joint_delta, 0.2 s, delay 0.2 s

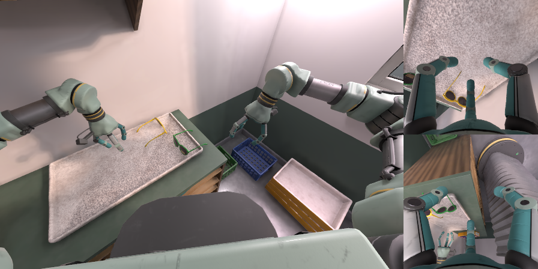R joints 89 54 -86 107 -103 97 35, 453 -215 176, -10 33 -94, -96 20 17, 95, tips 0 -56 147, 48 28 147, -48 28 147. L joints 85 55 -86 98 -126 110 105, 492 321 129, -4 -3 -100, -13 99 -2, 55, tips 0 35 147, 31 -18 146, -31 -18 147. Torso joints 426. Base. Camera 104 -7 598, 65 -7 -76, -10 -99 0

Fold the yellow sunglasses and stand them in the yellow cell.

R500501500501500500501501i500500500m500500500 L509264506244465508595501t500500500i500500500m500500500 B500500500
